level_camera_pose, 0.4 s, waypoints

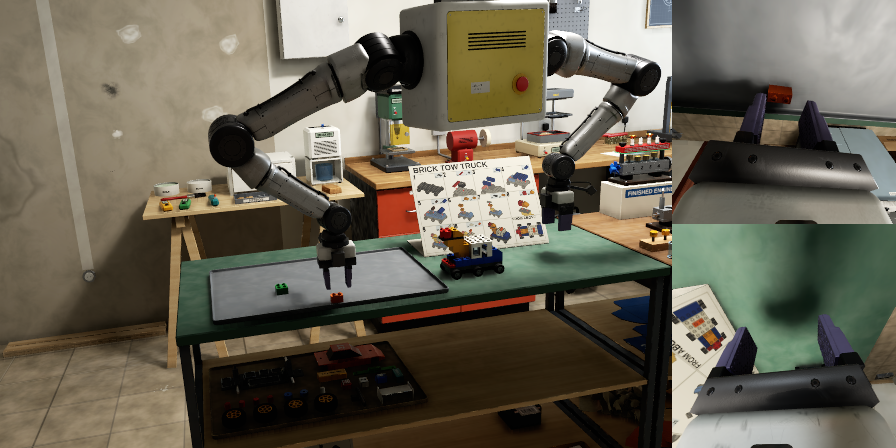R 634 514 1786, 0 100 0, 22 0 -97, 76. L -27 559 1503, 0 100 0, 99 0 14, 43. Camera 1436, -1 26 97, 100 6 0
R658628697500600500522500403076 L493640626500600500599500514043

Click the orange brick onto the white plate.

L492641625500600500599500516043
